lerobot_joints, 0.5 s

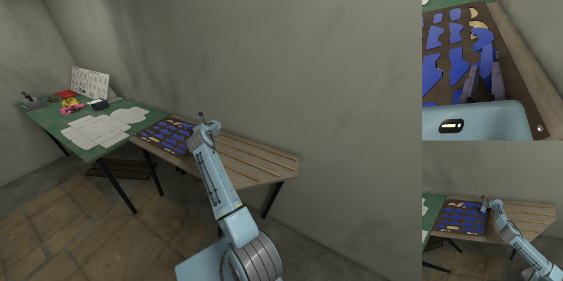R joints -1 70 -45 62 -32 -66 -99, 867 -148 62, 90 29 -33, 35 -92 14, 23. Torso joints 420. Head -26 38. Camera 17 147 620, 71 -35 -62, -44 -90 0
{"j1.pos": -1.0, "j2.pos": 70.2, "j3.pos": -44.7, "j4.pos": 62.1, "j5.pos": -31.9, "j6.pos": -65.5, "j7.pos": -99.2, "grip.pos": 32, "t1.pos": 419.7, "pan.pos": -26.1, "tilt.pos": 38.0}

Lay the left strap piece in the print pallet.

{"j1.pos": -2.1, "j2.pos": 70.3, "j3.pos": -45.1, "j4.pos": 62.4, "j5.pos": -31.3, "j6.pos": -63.7, "j7.pos": -99.7, "grip.pos": 24, "t1.pos": 419.6, "pan.pos": -26.1, "tilt.pos": 38.0}
